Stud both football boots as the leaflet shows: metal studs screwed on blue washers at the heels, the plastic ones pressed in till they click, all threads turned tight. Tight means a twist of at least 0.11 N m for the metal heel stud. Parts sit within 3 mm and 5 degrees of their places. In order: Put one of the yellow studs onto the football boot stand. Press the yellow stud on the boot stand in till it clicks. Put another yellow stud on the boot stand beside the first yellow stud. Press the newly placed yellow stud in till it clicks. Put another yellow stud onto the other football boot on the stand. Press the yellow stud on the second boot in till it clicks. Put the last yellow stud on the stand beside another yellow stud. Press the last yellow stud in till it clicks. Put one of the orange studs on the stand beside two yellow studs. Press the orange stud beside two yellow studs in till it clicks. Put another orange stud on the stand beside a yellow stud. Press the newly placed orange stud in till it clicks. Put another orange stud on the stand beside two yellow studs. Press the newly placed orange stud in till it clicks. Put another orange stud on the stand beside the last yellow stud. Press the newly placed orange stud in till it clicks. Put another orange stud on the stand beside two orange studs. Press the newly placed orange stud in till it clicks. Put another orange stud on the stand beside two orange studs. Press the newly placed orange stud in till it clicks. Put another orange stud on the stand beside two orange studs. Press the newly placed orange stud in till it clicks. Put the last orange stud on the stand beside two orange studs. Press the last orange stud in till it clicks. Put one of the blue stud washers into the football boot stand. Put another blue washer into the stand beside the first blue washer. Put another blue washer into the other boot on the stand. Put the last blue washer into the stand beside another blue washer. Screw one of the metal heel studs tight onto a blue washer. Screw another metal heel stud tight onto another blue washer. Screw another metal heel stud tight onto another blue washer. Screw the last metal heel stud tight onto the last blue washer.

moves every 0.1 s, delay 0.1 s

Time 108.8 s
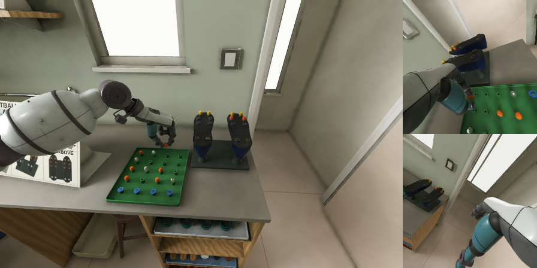C536 R612510303500600501504499600119t521486652i530630654m506630655e671537224 L464596374502600501410502457001t521456653i524425655m509444578e357568289 E503536

L523450516t502489497i502512496e522480529
L528454519t502488497
L535467523
L542481528t502487496i502512496
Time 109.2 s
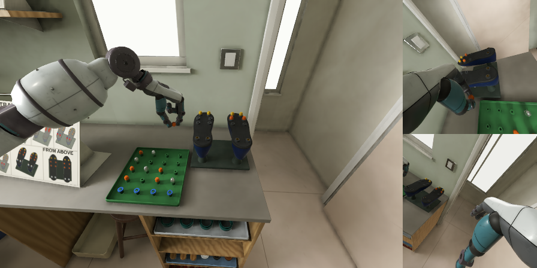C536 R612510303500600501504499600119t521486652i530630654m506630655e671537224 L475576381502600501410502457001t521456653i524426655m509444578e366560301 E503536

L546494532t502486496i502513496
L547500533t502485495i503515495e545495531
L547503532e545494528
L546503532e546495525
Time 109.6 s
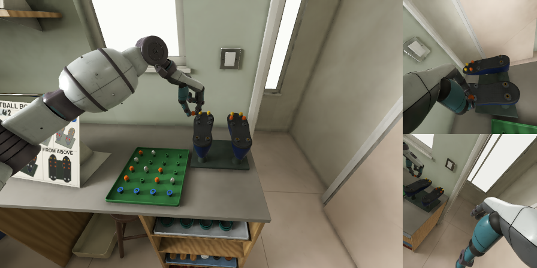C536 R612510303500600501504499600119t521486652i530630654m506630655e671537224 L491573392502600500410501457000t522456653i524426655m509444578e384557315 E503536

L540507528e541498520
L532512522
L520517514
L509518507
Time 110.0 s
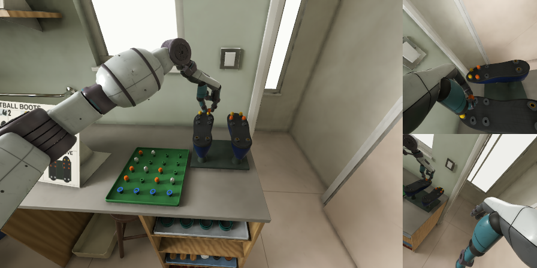C536 R612510303500600501504499600119t521486652i530630654m506630655e671537224 L509576404501600500410501457000t522456653i525426655m509444578e402556324 E503536

L501516502
L500512500
L500508500
hold
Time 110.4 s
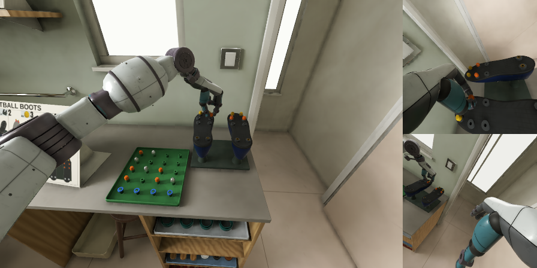C536 R612510303500600501504499600119t521486652i530630654m506630655e671537224 L510582406502600501410502457000t522456653i525426655m509444578e404559325 E503536

hold
hold
L499500500
hold
hold
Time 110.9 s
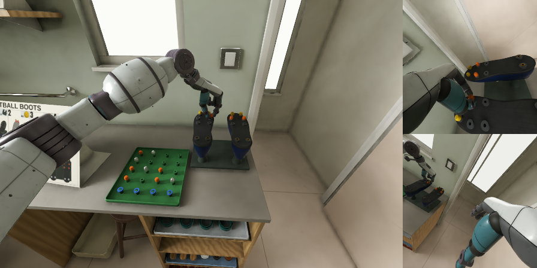C536 R612510303500600501504499600119t521486652i530630654m506630655e671537224 L510583406502600501410502457000t522456653i525426655m509444578e404560325 E503536

hold
L499501500
L497501501
L497502501
L499503500
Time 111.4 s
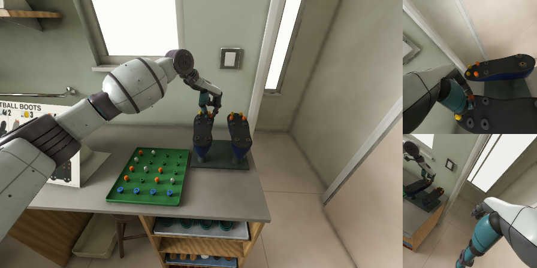C536 R612510303500600501504499600119t521486652i530630654m506630655e671537224 L509583406502600501410502457000t522456653i525426655m509444578e403560324 E503536

L500505500
L500504500
L500503500
hold
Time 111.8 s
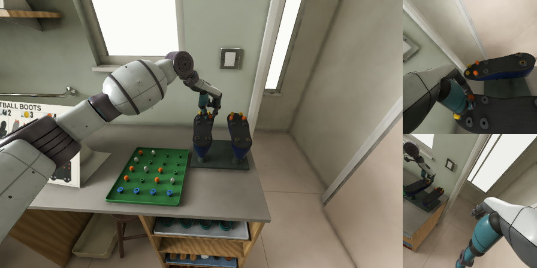C536 R612510303500600501504499600119t521486652i530630654m506630655e671537224 L509584406502600501410502457000t522455653i525426655m509444578e403561324 E503536

hold
Lt502493498i501508498
Lt500501500i500501500
Li500499500
hold
Lt500501500i500499500
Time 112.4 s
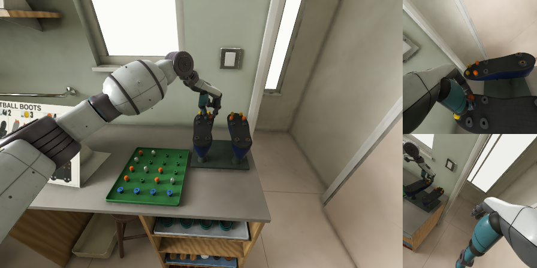C536 R612510303500600501504499600119t521486652i530630654m506630655e671537224 L509584406502600501410502457003t522457653i525424655m509444578e403561324 E503536

hold
Lt500506500i500496499m500500501
Lt500508500i499495499m500501507
Lt500509500m500502509
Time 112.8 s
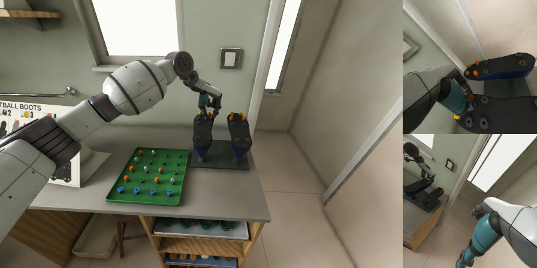C536 R612510303500600501504499600119t521486652i530630654m506630655e671537224 L509584406502600501410502457005t522458653i525422655m509444579e403561324 E503536

Lt500508500i499499500m500502509
L500500500i499501501m500500507
Lt499503501m500499504
L500497500m500499503
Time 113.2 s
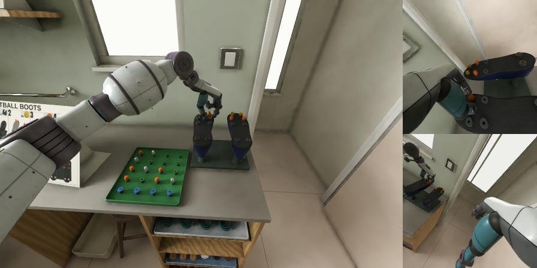C536 R612510303500600501504499600119t521486652i530630654m506630655e671537224 L509584406502600501410502457014t522467652i523419655m509447589e403561324 E503536

L500493500
L501489500t500498500
L502488500t500496500
L503490500
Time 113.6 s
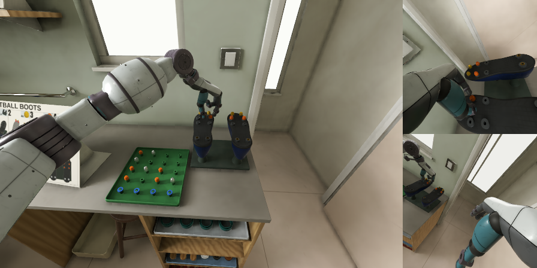C536 R612510303500600501504499600119t521486652i530630654m506630655e671537224 L510582406502600501410502457015t521468653i523419655m509446592e404560325 E503536

Lt500498500
hold
hold
hold
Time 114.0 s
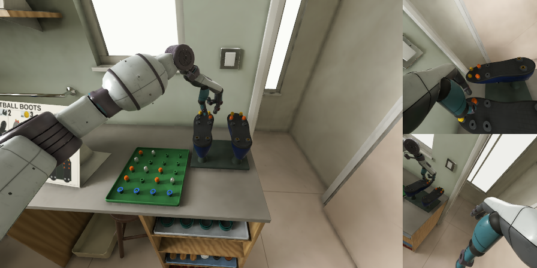C536 R612510303500600501504499600119t521486652i530630654m506630655e671537224 L510580406502600501410502457012t521464653i523419655m509446592e404559325 E503536

Lt500496500i500505500
Lt500495500i501507500
Lt500495500i501507500
Lt500495500i501507500
Lt500495500i501507500
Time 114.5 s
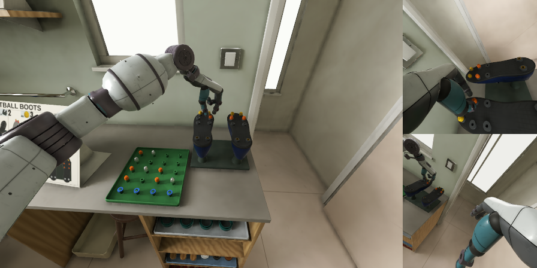C536 R612510303500600501504499600119t521486652i530630654m506630655e671537224 L510580406502600501410502457005t521461653i524425655m509446592e404559325 E503536

Lt500495500i501507500
Lt500495500i501506500
Lt500495500
L500502500t500495500
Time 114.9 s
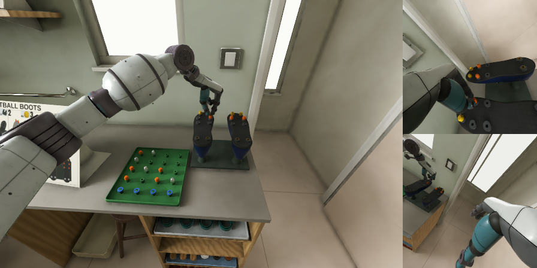C536 R612510303500600501504499600119t521486652i530630654m506630655e671537224 L510580406502600501410502457000t521454654i525434656m509446592e404559325 E503536

L500504500t500497499i500504499
L501507500t501489496i502512496m500500498
L501509501t501488496i502513496m500501496e499502499
L500511501t503479492i504521491e498502499
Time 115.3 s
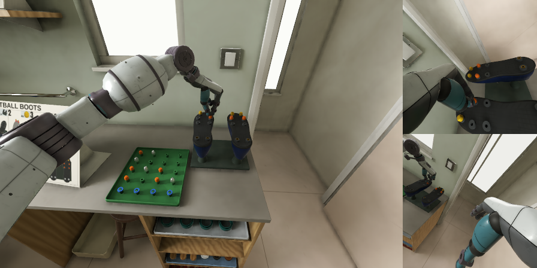C536 R612510303500600501504499600119t521486652i530630654m506630655e671537224 L510580406502600501410502457000t521452653i525436655m509446592e404559325 E503536

L499513500t503474489i504525488m500500496
L500514501t503476490i504523490m500500496
L500513501t504474490i505525489m500500496
Lm500500496
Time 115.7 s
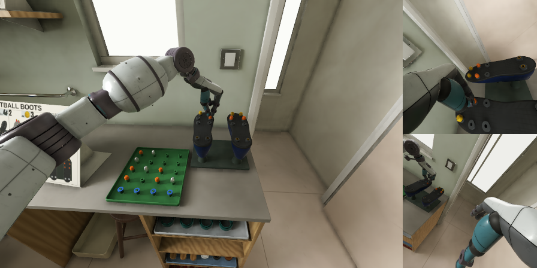C535 R612510303500600501504499600119t521486652i530630654m506630655e671537225 L511581406502600502410503457000t521450653i526437655m509446586e404559325 E503536

Lm500500496
Lt503480493i503519492m500500497
L500509501t503483494i503516494m500500499
L500502500t501496498i498503498m500500504
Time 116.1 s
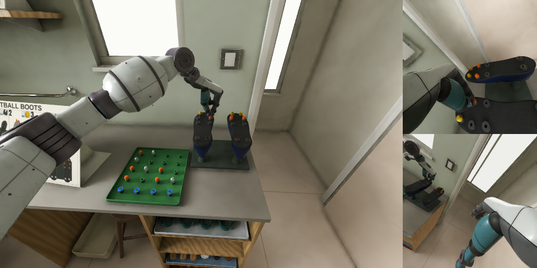C535 R612510303500600501504499600119t521486652i530630654m506630655e671537225 L511581406502600502410503457000t520450653i526437655m509446582e404559326 E503536

L500494501t501512500i493485501m500500508
L499489502t502516501i496479502m500501509
L495485496i497480501m499499507
L487484487t500508500i497490499
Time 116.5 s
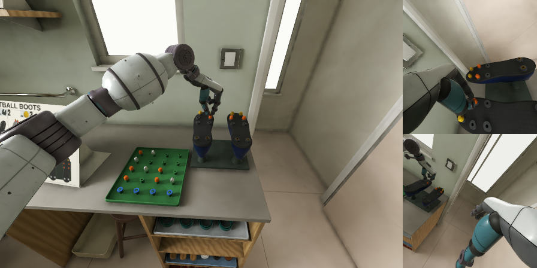C536 R612510303500600501504499600119t521486652i530630654m506630655e671537224 L510579406502600501410502457002t521459653i525428656m509447589e404558325 E503536

L477487479m500499502
L468492471i499499499e462499483
L463496467i500499500e457502478
L460498465e456503475
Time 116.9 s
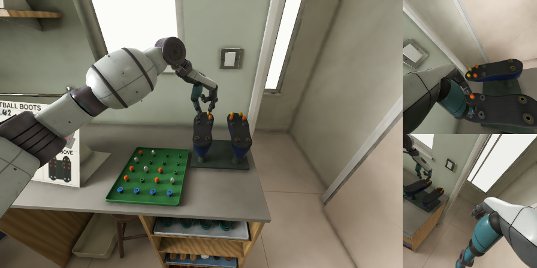C536 R612510303500600501504499600119t521486652i530630654m506630655e671537224 L502574398501600502410502457015t521466653i523418655m509446593e394557321 E503536

L460499463e457503473
L460499463e456502470
L460501463e458502468
L460505464e460504466
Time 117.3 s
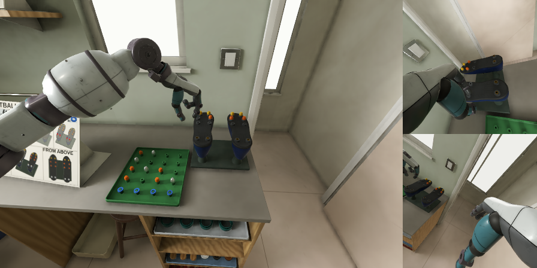C536 R612510303500600501504499600119t521486652i530630654m506630655e671537223 L486573383502600502410502457015t521467653i523417655m509446593e376558309 E503536

L463514466e461504464
L467527471
L472538476
L477544480
